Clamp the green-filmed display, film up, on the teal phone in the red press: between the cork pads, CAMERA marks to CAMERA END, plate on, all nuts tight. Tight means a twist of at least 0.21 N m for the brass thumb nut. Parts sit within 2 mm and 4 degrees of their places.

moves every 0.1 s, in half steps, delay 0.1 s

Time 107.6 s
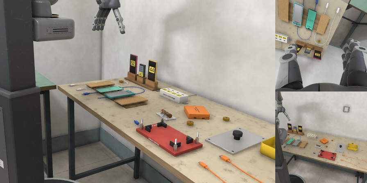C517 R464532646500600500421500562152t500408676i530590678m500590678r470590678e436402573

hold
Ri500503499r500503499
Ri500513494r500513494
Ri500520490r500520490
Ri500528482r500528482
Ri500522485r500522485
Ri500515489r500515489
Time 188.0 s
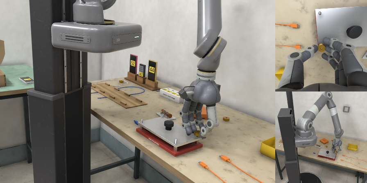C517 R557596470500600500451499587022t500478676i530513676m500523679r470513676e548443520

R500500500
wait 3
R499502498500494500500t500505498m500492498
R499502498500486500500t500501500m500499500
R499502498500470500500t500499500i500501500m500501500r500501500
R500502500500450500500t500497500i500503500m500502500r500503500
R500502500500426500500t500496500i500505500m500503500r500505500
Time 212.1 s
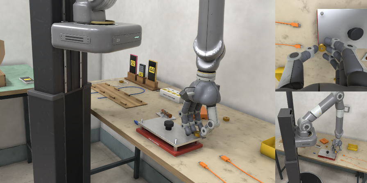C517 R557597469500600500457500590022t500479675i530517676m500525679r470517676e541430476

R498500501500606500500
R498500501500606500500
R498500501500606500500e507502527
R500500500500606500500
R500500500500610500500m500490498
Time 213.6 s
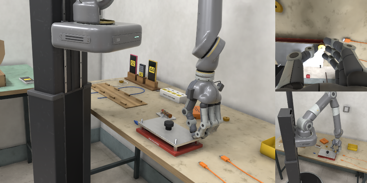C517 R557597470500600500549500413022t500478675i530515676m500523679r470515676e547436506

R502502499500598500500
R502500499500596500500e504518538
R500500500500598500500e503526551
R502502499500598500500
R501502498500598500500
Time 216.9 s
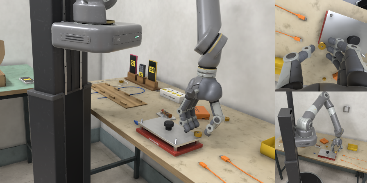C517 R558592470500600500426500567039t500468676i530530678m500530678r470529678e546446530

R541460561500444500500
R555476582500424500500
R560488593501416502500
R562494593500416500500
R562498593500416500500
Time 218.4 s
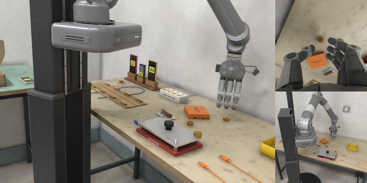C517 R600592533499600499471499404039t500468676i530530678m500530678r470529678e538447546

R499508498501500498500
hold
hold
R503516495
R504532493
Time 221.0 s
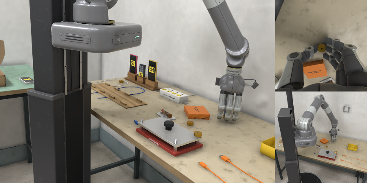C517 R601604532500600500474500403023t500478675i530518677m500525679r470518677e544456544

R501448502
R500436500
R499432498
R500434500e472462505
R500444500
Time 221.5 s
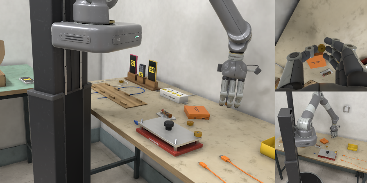C517 R601588532500600500474500403024t500478675i530518677m500524679r470517677e538445544

R500468500
R499490498
hold
hold
hold
Rm500491498r500499500 B493500500
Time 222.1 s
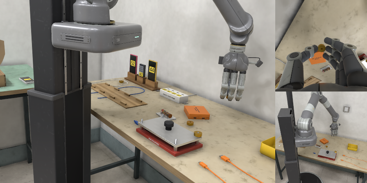C517 R601582532500600500474500403024t500478675i530518677m500524679r470517677e535441545

R500500500 B481500500
B468500500
B458500500
B449500500
B442500500
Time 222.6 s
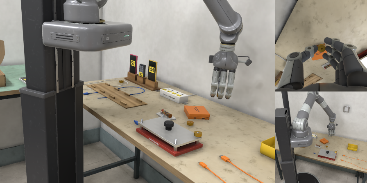C517 R590582538500600500474500403023t500477675i530518677m500524679r470517677e524441551

B439500500
B439500500
Rt500506499i500499500m500490497 B442500500
B447500501
B454500501
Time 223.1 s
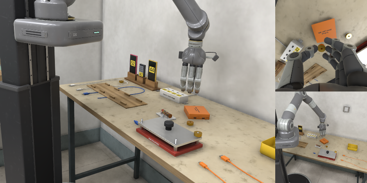C517 R561582553500600500474500403023t500477676i530518677m500524679r470517677e494441566

B464500500
B477500500
B490500500
hold
hold
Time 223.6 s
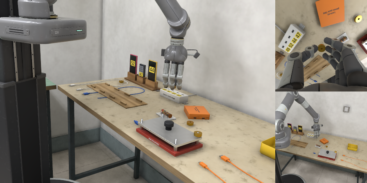C517 R545582561500600500474500403023t500477676i530517677m500524679r470517677e479441574

hold
hold
R495500491500482500500
R490500480500462500500
R483498469500446500500
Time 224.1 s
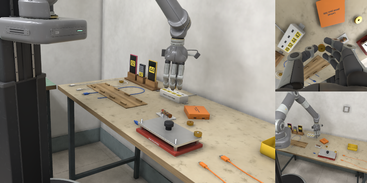C517 R546582560500600500480500402023t500477676i530517677m500524679r470516677e480441573

R482498463500432500500
R478500456500420500500
R477498454500414500500
R477498454500414500500
R475500455501412502500
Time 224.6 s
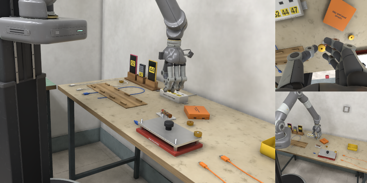C517 R540582550500600500546500411023t500477676i530517677m500524679r470517677e483433558

R475500455501412502500
R477498452500414500500
R477498452500414500500
R475500453501412502500
R475500455501412502500
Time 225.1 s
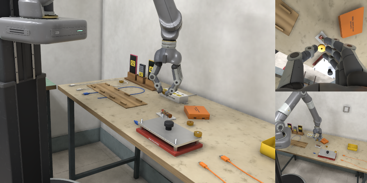C517 R534582537500600500597500475023t500477676i530517677m500524679r470517677e484427539

R475500455500414500500t500507498i500499500m500489497r500499500
R475500455500414500500
R475500455500412500500
R477500452500412500500
R475500453501412502500
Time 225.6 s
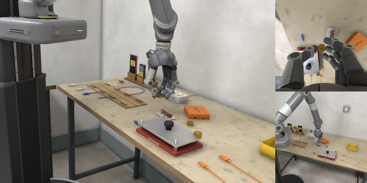C517 R527582525500600500582500557023t500478676i530516677m500524679r470516677e483424522

R477498454501414502500
R477500454500414500500
R477500454500412500500
R475500453500412500500
R475500453500414500500
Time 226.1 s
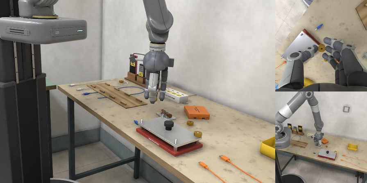C517 R520582512500600500511500599023t500478676i530516677m500524679r470516677e480423504

R475502455500412500500
R475506455500412500500
R477510454500414500500e482508449
R478518458500420500500e490514455
R480526466500432500500e497520459
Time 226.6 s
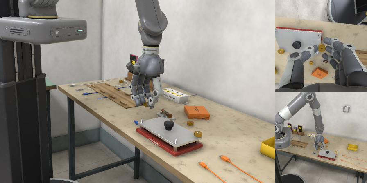C517 R513584499500600500433500574023t500478676i530516677m500524679r470516677e474424488

R487534475500452500500e508526475
R492536486500472500500e518526489
R497522495500488500500
hold
hold
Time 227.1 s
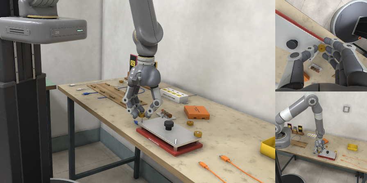C517 R510592493500600501409500542023t500478676i530516677m500524679r470516677e475430481

R500500500
hold
R502502499
R502506499
R502508499
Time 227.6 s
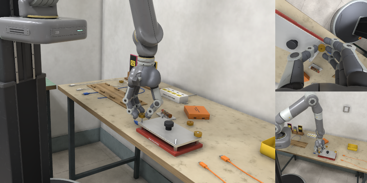C517 R510592493500600501409500542023t500478676i530516677m500524679r470516677e476431481

R502506499
R499504498
R499506498
hold
hold
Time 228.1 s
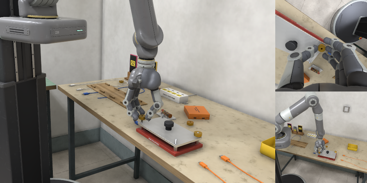C517 R510594493500600501409500542023t500478676i530516677m500524679r470516677e477432481

Rt500506498m500488496
hold
hold
R500504500t500507498i500499500m500487496r500499500
R500510500
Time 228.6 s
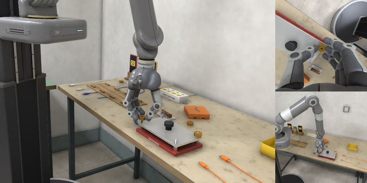C517 R510594493500600501409500542023t500478676i530516677m500524679r470516677e477432481

R500512500500498500500
R500510500500506500500
R500506500500546500500
R499502498500586500500
R499502498498602501500
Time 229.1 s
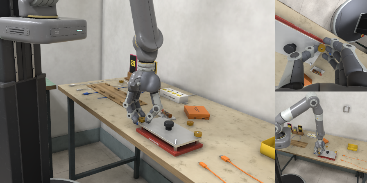C517 R510596493500600501416500555023t500478676i530515677m500524679r470515677e479434483

R500502500498606501500
R500502500500608500500
R498502499500608500500
R498502501500608500500
R498502501500608500500
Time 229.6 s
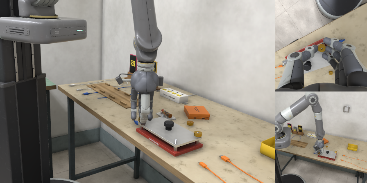C517 R510596493500600500501500600023t500478676i530515677m500524679r470515677e483432492

R498502501500608500500
R500502500500608500500
R500502500500606500500
R500502500500606500500
R501502502500608500500
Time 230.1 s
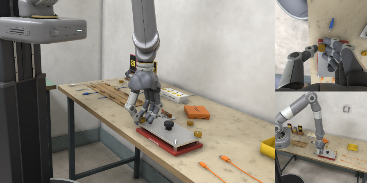C517 R510596493500600500586499551022t500478676i530515677m500523679r470515677e485432498

R501502502500608500500
R500502500500606500500
R502502501501608502500
R502502501501608502500e512506536
R502502499500608500500
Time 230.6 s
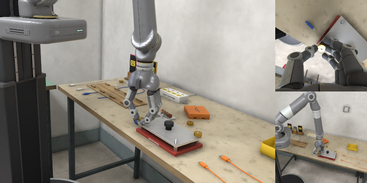C517 R510596493500600500589500454022t500478676i530515677m500523679r470515677e487432505

R502502499500606500500
R502502499500606500500
R502502499500608500500
R502502499500608500500e512512553
R502502499498608501500
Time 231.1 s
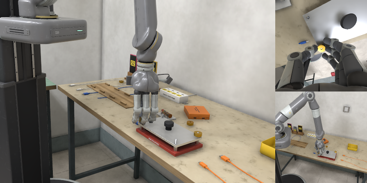C517 R510596494500600501507501400022t500477676i530515677m500523679r470515677e490433515

R502502499498608501500
R502502499500608500500
R501502498500606500500
R501502498500606500500
R501502498500606500500
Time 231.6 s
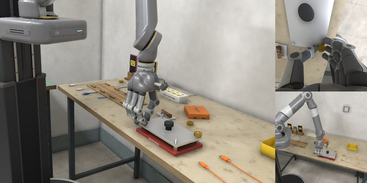C517 R510596493500600500418500442022t500477676i530515677m500523679r470515677e493438531

R501502498500608500500
R501502498500608500500
R501502498498608501500
R499502498498606501500
R499502498500606500500
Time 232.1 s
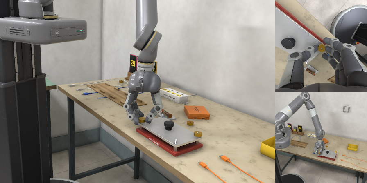C517 R510596493500600500408500539022t500478676i530515677m500523679r470515677e495444544

R499502498500600500500
R499502498500564500500
hold
hold
hold
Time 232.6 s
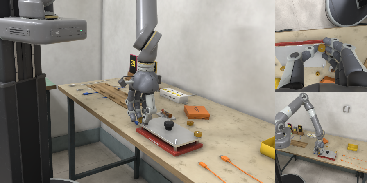C517 R510597493500600500454500589022t500478676i530515677m500523679r470515677e495449551

R500500500
hold
hold
hold
R500500500
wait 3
R500502500500494500500t500506498m500491497
R501502498500486500500t500502499m500497499
R501502498500470500500t500499500i500501500m500501500r500501500
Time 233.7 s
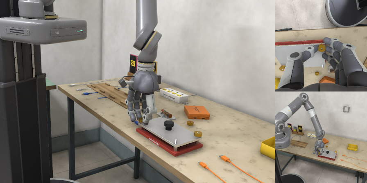C517 R510597493500600500450500587023t500478676i530515677m500524679r470515677e495449551

R502502499500452500500t500497500i500503500m500501500r500503500
R500502500500428500500t500496500i500504500m500502500r500504500
R501500502500406500500t500495500i500505500m500503500r500505500
R501498502500398500500t500493500i500510501m500506500r500510501
R501500502500398500500i500509501m500503499r500510501
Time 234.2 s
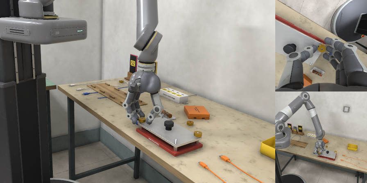C517 R511597493500600500408500539031t500474676i530519677m500528679r470519677e495445545

R501500502500400500500i500507501m500500499
R500500500502400499500i500504500
R498498501502398499500i500502500
R498498501500398500500r500501500
R499500502500398500500
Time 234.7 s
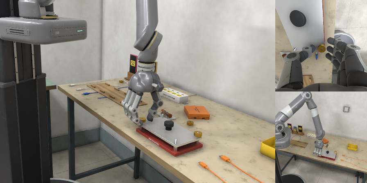C517 R510597493500600500417500445037t500469676i530528678m500529678r470528678e493438532

R499500502500398500500
R498500501500400500500
R498500501502400499500
R498500501502398499500
R498500499500400500500
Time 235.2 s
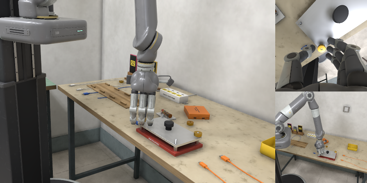C517 R510597494500600500500500400037t500469676i530528678m500529678r470528678e491434518

R498500499500400500500
R498498501500400500500
R499498498500400500500
R499500498500400500500
R499502498500398500500
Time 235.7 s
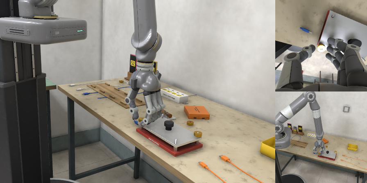C517 R510597493500600500583499444037t500469676i530528678m500529678r470529678e488432508

R498500499501400502500
R499500498501400502500
R501500498500400500500
R499500498500400500500
R499500498500400500500
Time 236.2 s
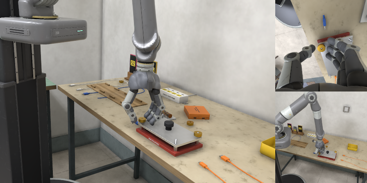C517 R510597493500600500592500538037t500469676i530528678m500529678r470529678e486432501

R501500498500400500500
R501500498500400500500
R500500500500398500500e493502481
R500500500500400500500
R502500499500400500500
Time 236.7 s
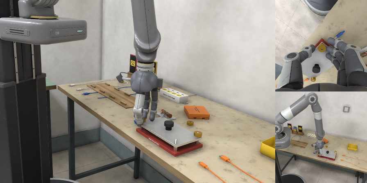C517 R510597493500600500519500598037t500469676i530528678m500529678r470529678e484432495

R502500499500400500500
R502500499500400500500
R502498501500400500500
R501498502500400500500e490504472
R501500502500406500500
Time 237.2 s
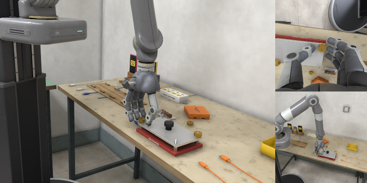C517 R510597493500600500429500571037t500469676i530528678m500529678r470529678e481433486

R501500502500442500500
R500500500500482500500
R500500500500498500500
hold
Rt500505499i500497500m500496500r500496500
Rt500513499i500489500m500488500r500488500
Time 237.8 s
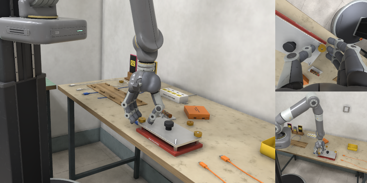C517 R511597493500600500409500541037t500469676i530528678m500529678r470529678e479434482

Ri500489500m500488500
Rt500500499i500501500m500500499r500501500
Rt500499499i500504499m500500498r500504499
Rt500502498i500503499m500497498r500503499
R500500500500508500500t500506497i500499499m500495498r500499499
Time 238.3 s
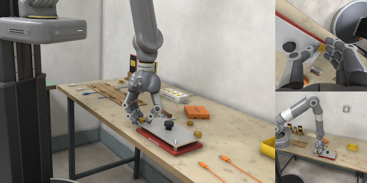C517 R510597493500600500409500541027t500475675i530523678m500526678r470522678e479434482

R500500500500546500500t500506498
R500500500500564500500t500506499i500497500m500494499r500497500
R500500500500538500500t500505499m500494499
Rr500497500
Rt500505499i500498500m500492499
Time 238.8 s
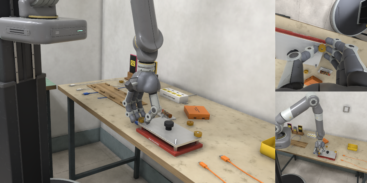C517 R511597493500600500427500568023t500479674i530521677m500525678r470521677e481434485

R500500500500500500500t500504499m500495499
R498500501t500501500i500501500m500499500r500501500
Rt500499500i500502500m500501500r500503500
Rt500497500i500504500m500503500r500504500
Rt500496499i500505500m500504499r500505500
Ri500505500m500504499r500505500
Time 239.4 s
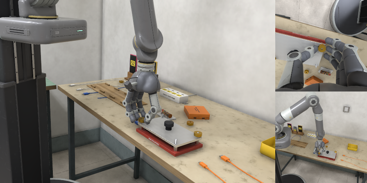C517 R510597493500600500427500568026t500477675i530521677m500527679r470521677e480433485

Rt500497500m500501500
R500498500t500496501i500503500r500503500
Rt500496502i500502501r500503501
Rt500496501i500502501
Rt500497501
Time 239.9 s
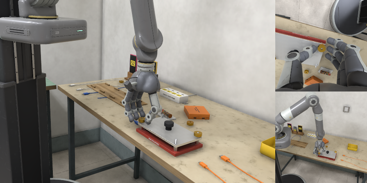C517 R510596493500600500427500568033t500472675i530527677m500529678r470527677e480433485

Rt500505500i500495500m500494499r500495500
Rt500511500i500488500m500487499r500488500
Rm500488500
Rt500500499i500501500m500500499r500501500
Rt500501498i500504499m500499498r500504499
Rt500505497i500503499m500497497r500503499
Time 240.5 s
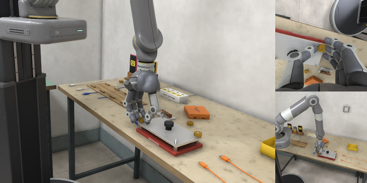C517 R510596493500600500427500568023t500477676i530518678m500524679r470518678e480433485

R500500500500514500500i500499499r500499499
R500500500500554500500t500507498i500497499m500494499r500497499
R498500499500592500500
R498500501500606500500i500498500m500493499r500498500
R498500501500606500500i500498500r500498500
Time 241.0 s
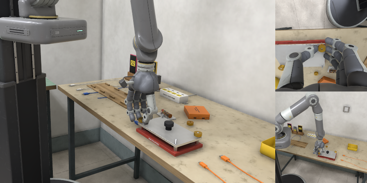C517 R510597493500600500458500591023t500478674i530520677m500525678r470520677e482433488

R498500501500606500500
R498500501500606500500m500492498
R498500501500606500500t500506498i500499500r500499500
R498500501500606500500
R499500502501608502500
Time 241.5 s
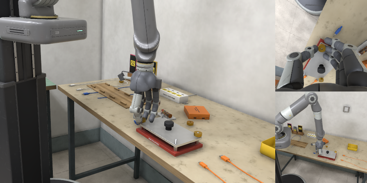C517 R510597493500600500557500582023t500479674i530518677m500524678r470518677e484432496

R501500502501608502500
R500500500500606500500
R501500502500606500500
R501500502500606500500
R500500500500606500500
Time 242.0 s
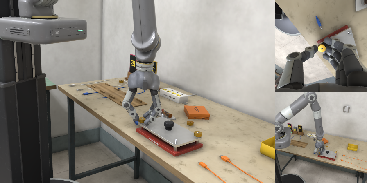C517 R509597493500600500600500493022t500479674i530518677m500524678r470518677e486432502

R500500500500606500500
R502500499500606500500
R502500499501606502500e513506546
R502500499501606502500
R502500499498606501500
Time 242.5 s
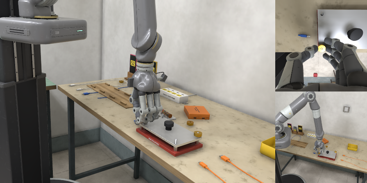C517 R510597494500600501545501411022t500478675i530518677m500524678r470518677e489433511

R500500500498606501500
R500502500500606500500
R501502498500606500500
R501500498500606500500m500492498
R499500498498606501500
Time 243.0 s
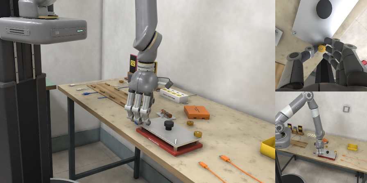C517 R510597494500600501446500416022t500478675i530518677m500524678r470518677e492436525

R499500498498606501500
R499500498500606500500
R499502498500606500500
R499502498500606500500
R499500498500604500500
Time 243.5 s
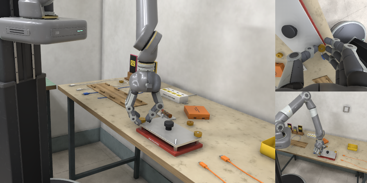C517 R510597493500600500400500504022t500478675i530518677m500524678r470518677e494442540

R498500499500602500500
R498502499500602500500
R498502499500594500500
R500500500500556500500
R500500500500520500500
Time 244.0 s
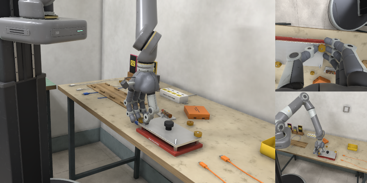C517 R510597493500600500446500584022t500478675i530518677m500524678r470518677e495448550

hold
hold
R500500500500492500500t500505499m500494498
R500500500500484500500t500502500m500498500
R500500500500470500500t500499500i500501500m500501500r500501500
